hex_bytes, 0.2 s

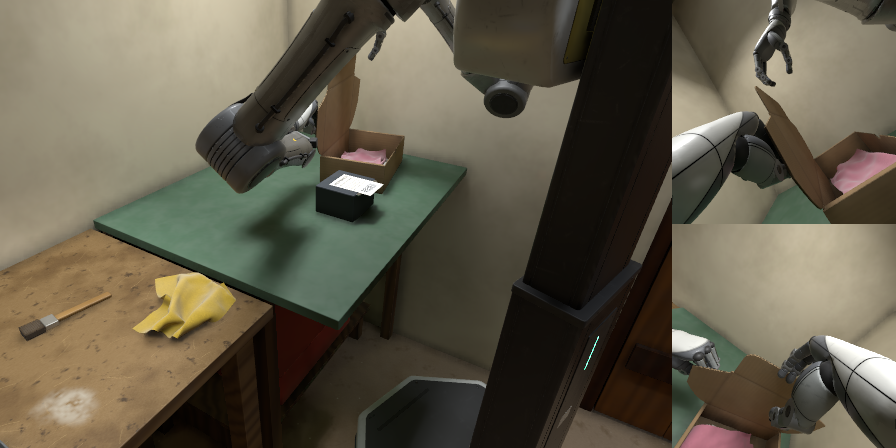R 70 194 1241, -18 98 10, -87 -21 45, 44, tips 14 21 134, 25 81 136, 7 82 136, -11 82 131. L -44 378 1165, 25 67 70, -22 74 -63, 0, tips 18 -46 134, 18 -55 136, 7 -48 69, -11 -46 62. Base. Camera 1350, 1 50 87, 100 -3 0

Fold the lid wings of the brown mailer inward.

8658E37C67FA83676C92A8008008008008008008008007F3800800800800800800800800800FF78007FE7FF8047F5800800800800800800800800800800
